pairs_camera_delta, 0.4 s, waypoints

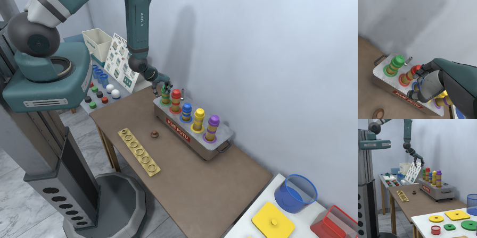R -87 -131 979, -5 69 72, 82 -38 43, 34, tips 15 22 124, 24 71 126, 7 71 125. Camera 900, 6 -69 -72

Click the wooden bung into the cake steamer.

position x=-41 y=+124 z=+65 rotation rx=-0.3 ry=+1.6 rz=+1.9 grip=+1 thumb thumb_x=+0 thumb_y=+0 thumb_z=+0 index index_x=+0 index_y=+0 index_z=+0 middle middle_x=+0 middle_y=+0 middle_z=+1
